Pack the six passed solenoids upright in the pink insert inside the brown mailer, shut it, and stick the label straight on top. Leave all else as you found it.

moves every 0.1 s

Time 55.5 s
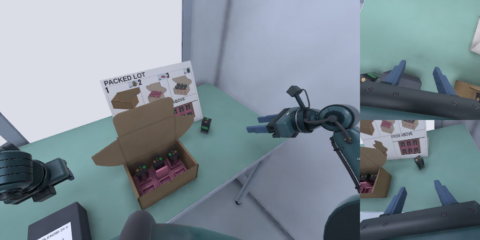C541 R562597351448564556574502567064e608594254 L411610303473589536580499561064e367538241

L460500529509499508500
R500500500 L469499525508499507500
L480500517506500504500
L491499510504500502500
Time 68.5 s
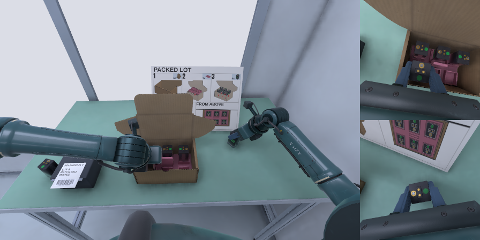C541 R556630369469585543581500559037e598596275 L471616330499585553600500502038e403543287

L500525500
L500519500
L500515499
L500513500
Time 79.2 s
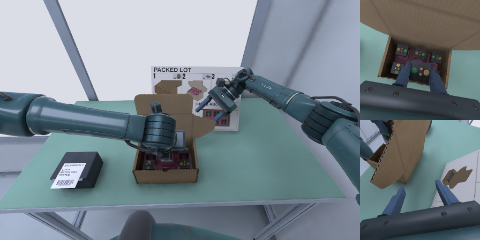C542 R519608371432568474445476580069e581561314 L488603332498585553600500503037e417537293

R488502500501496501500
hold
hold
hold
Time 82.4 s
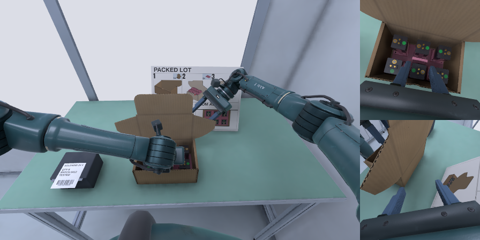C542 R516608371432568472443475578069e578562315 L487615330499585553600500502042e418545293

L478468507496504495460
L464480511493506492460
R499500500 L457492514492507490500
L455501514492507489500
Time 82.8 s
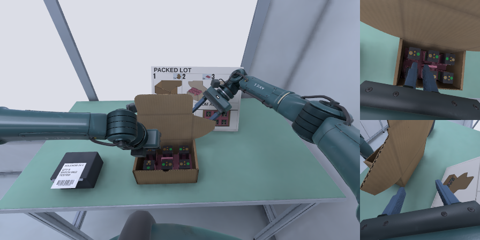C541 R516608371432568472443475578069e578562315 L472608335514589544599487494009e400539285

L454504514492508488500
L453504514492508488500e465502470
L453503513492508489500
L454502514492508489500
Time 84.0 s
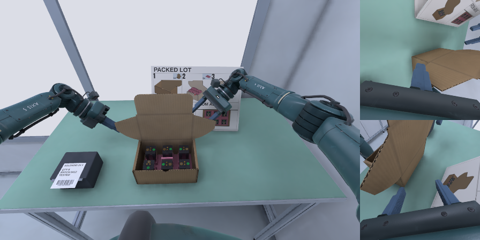C542 R516608371432568472443475578069e578561315 L444610359569572503571433477000e398556282

L530500511499501496500
L517501506
hold
hold
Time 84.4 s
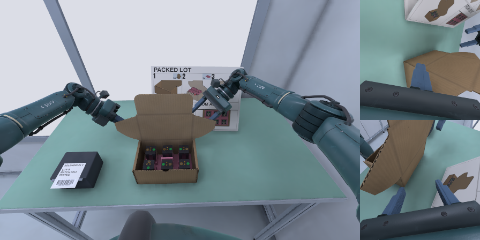C541 R515608371432568472443475578069e578561315 L450610361571571502569432477000e406557286

hold
hold
R502500494 L498500495
R504501487 L495500488499499499500
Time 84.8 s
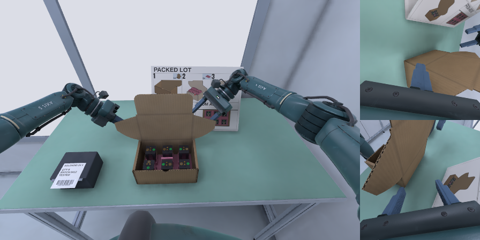C542 R516608369432568472443475578069e579562314 L450610359571571503569432477000e404557285

R505501480 L494501482497497498500
R503501477 L496501479495495496500
R501502475 L498502478493493494500
R498503475500500500500 L500501478490491493500
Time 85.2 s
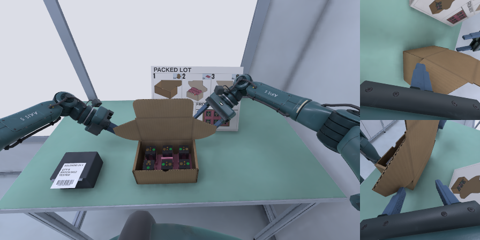C542 R517609359432568473443475578069e590563309 L448611351575566503566426489000e394558278

R494501476 L505501478489491493500
R490498478 L511500479489491492500
R487495481 L516498481488492492500
R485492485 L518494485489493493500
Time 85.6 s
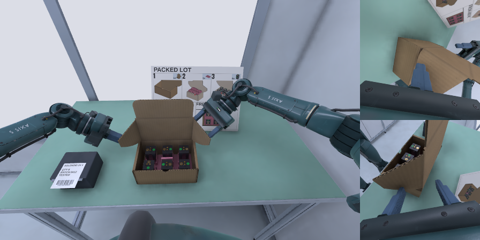C542 R513609351432568473443475578069e596564305 L452611343581559504558419508000e388561271

R487486490 L516486489491494494500
R489479494 L514480493493495495500
R489476496e499488505 L513476497493496496500
R489476497 L513477498494497496500
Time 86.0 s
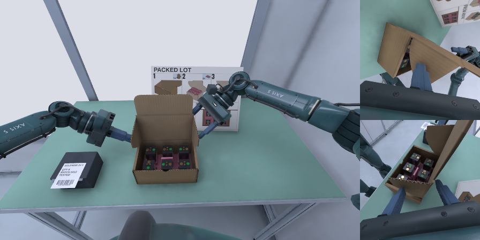C541 R508600348432568473443475578070e596561306 L459602340585553503550417524000e386559270

R490480498 L511481499495497496500
R491486498 L508487499495497497500
R494493495504500500500 L505494497495498497500
R498499491508500501500 L502502494495498497500
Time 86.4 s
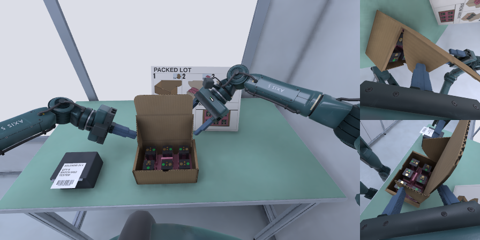C542 R505595346433570475443472577070e596558307 L462598339587549503546417532000e385558270

R501503487512500501500 L501508490494496496500e495503493
R501505485515500500500 L501511489493496495500
R501506484516500500500 L500512489493496495500
R501508484516500500500 L500512489493496496500
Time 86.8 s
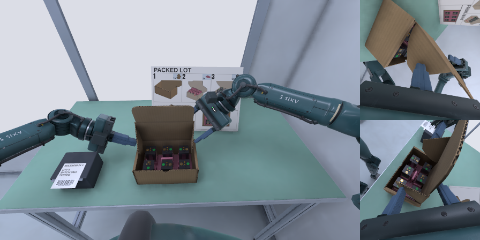C542 R505597340432573491443455569070e603557302 L462603334590543503538418543000e384560266

R501509484516500500500 L500513490492496496500
R501510484515500501500 L501513491492496496500
R501511486515499501500 L501513493493497496500
R501510488513499500500 L499511494496498497500
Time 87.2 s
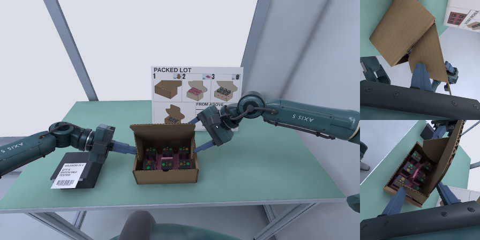C541 R505601335431572508444440557070e610557295 L462608331592538503531421553000e383564264

R503508491510499500500 L489503496498499498500
R506507493507500500500 L480493497498500497536
R509508493506500500500 L483483493496501492500
R511508493505500500500 L492476488494501486500
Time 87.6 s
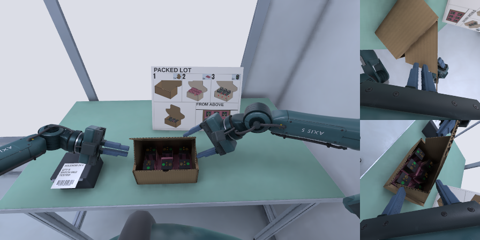C541 R507604332430570515444434550070e614557291 L456605329595532502526421556008e381565260

R510507494 L500473487493501483500
R508506495501500499500 L506472486493502482500
R505504497 L507473487493502482500
L506475487493502483500
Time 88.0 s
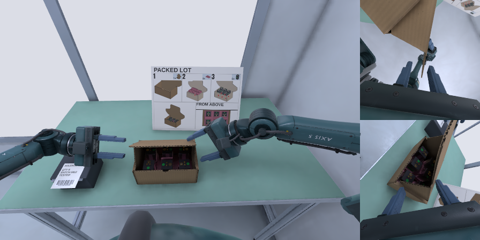C541 R510606330431570517444433548070e616556288 L458593322600504497505424565036e380568256

L505481490495501487500
L504486493497501491500
L502493497498501495500
hold
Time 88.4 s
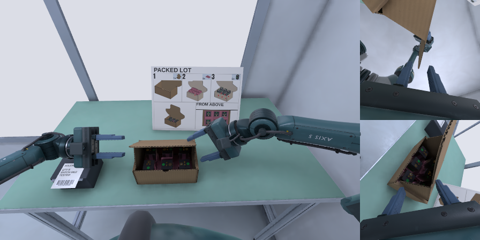C541 R510606330431570517444433548070e616556288 L459588320600493496497427568036e380570255

hold
L500500500
L502500500
L509499499
L517498499
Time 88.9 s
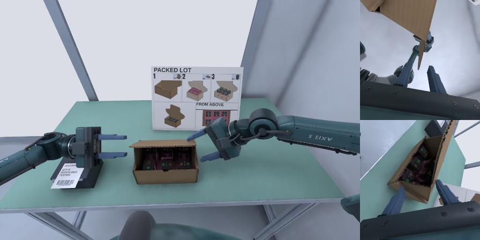C541 R510606330431570517444433548070e616556288 L462587320600493496497427568036e380570255

L521499500
L519500500
L511500500
hold
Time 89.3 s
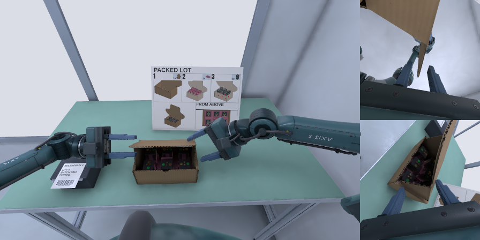C541 R511606330431570517444433548070e616556288 L468587320600493496497427568036e382572257

hold
L500500500500500500464
hold
hold
hold
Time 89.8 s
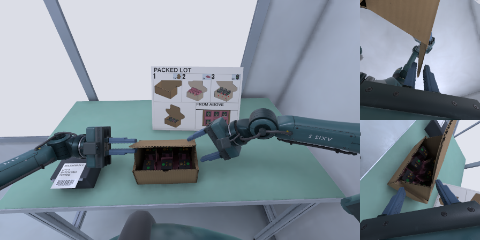C541 R511606330431570517444433548070e616556288 L468587320600493496497427568012e382572257

hold
hold
hold
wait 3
L500499501
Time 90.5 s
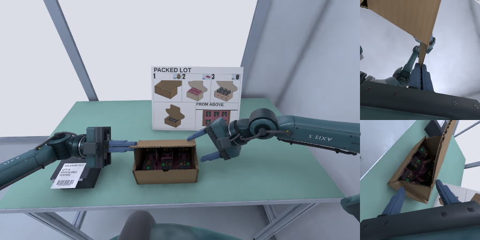C541 R511606330431570517444433548070e616556288 L468587320600493495498427568002e382572257

hold
hold
R501497503498502501500 L500501500505499500500
R503491508495506501460 L500503498511499500500
R505484515493510501460 L500506496515499500500
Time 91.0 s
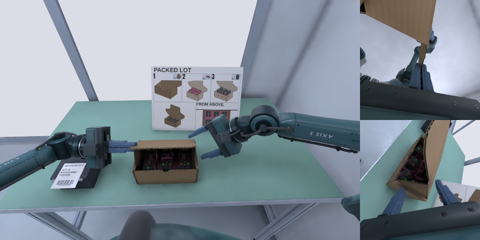C541 R511603332431570518448435555064e616556288 L468588319600494495498420561002e382572257

R505480518491512502460 L500507495517499501500
R505479520490514503460 L500508496519499501500
R505479521490515503460 L500508497520499500500e500503498
R502481518490515503460 L500508497520499500500
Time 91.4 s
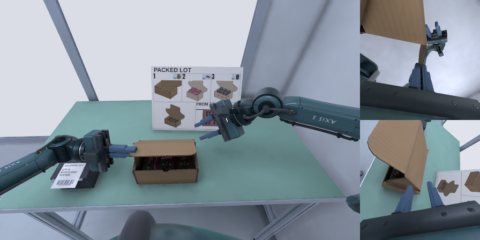C541 R513596340432570522462441571033e616554289 L468591318600496494499408540002e382574256

R499485514490515503467 L500509498519499500500
R492491508490514503500 L500509498519499500500
R487496504490514502500 L500509499520499500500
R483500501489515502500 L500509500520499500500
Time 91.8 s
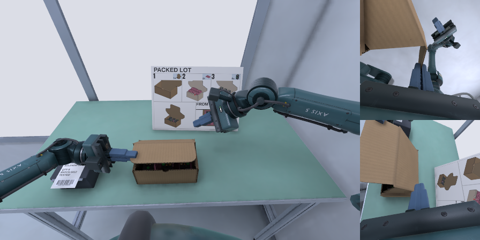C541 R510591344435572526484454587000e613554293 L468595316600499493500400509002e383576254

R482501500489515503500e489501513 L500509501520499500500
R482501499489515503500 L500509501519499500500
R482501499489515502500 L500508502519499500500
R482501499490515502500 L500509502519499500500
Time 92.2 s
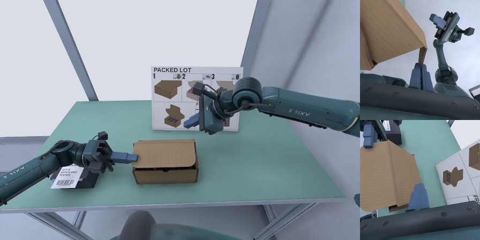C541 R502592343439574528506468595000e607555299 L468599317600503493501402481002e384579254

R482501499490515503500 L500508503519499500500
R482501498489515503500 L500508504520499500500
R482502498489515503500 L500508504519499500500
R482502499489515503500 L500508504519499500500
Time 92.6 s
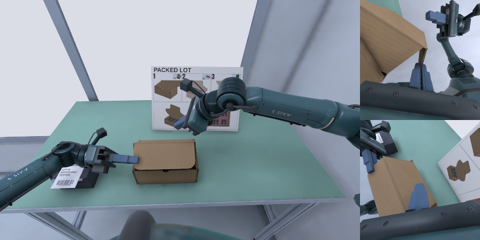C541 R494592343442576530528484595000e599558305 L468602318600506494502411454002e385581254

R482502499490514502500 L500508505519499500500
R483503498490514502500 L500508505520499500500
R484504495491513502500 L500507506519500500500
R489510491493509502500 L500506505517500499500
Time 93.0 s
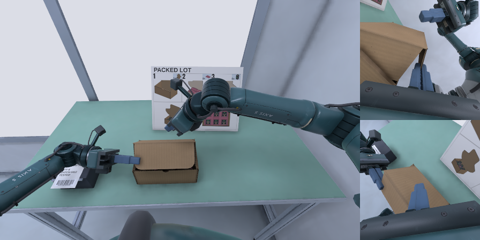C541 R488593342446578531545496589000e591560309 L468605320600508496503425434002e387583254

R494514487496505501500 L500504504513500499518
R498514487498503500500 L500502502508499499500
R499511489 L500499500
R500506495 L500498497500500500500
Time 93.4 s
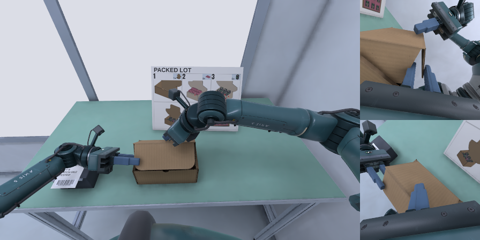C541 R486598337447579531550500587000e590564309 L468606321600508497503435424020e388585253

L498497497
L489498497
L479498497499500500500
L475496493496499501500
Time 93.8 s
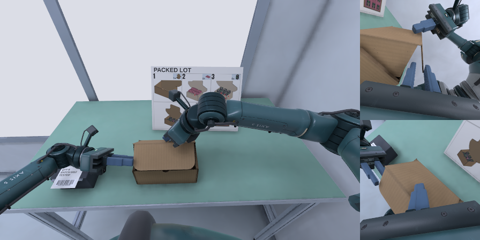C541 R486599336447579531550500587000e590564309 L462604319600508497504433425020e386583251

L476493489491499502500
L486490484486498503500e482483486
L495489483483498503500
L499489482482497504500
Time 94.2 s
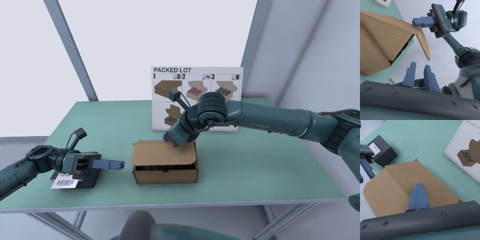C541 R486599336447579531550500587000e590564309 L457600312599512498509420441020e379577245

L500489482482497504480
L500489481482498504500
L500489481482498504500
L500489482482497504500
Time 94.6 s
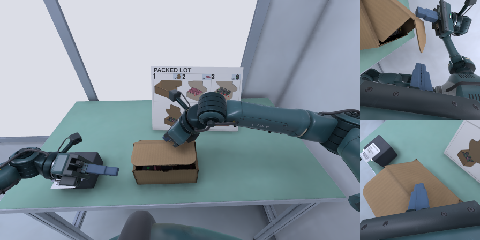C541 R486599336447579531550500587000e590564309 L457596304598518499516408465000e373570239

L502490484482497504500
L507494489482498504500
L513497494482498504500
L518500499482498503500
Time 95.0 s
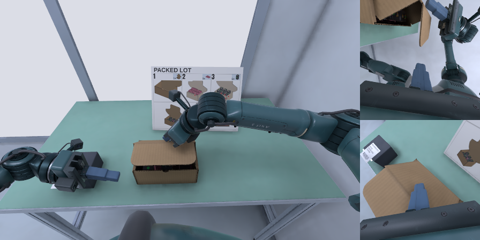C541 R486599336447579531550500587000e590564309 L461593300597523497522403492000e371566237

L522503503482497504500
L524504505482497504500
L524503505482497504500
L522503505483497504500
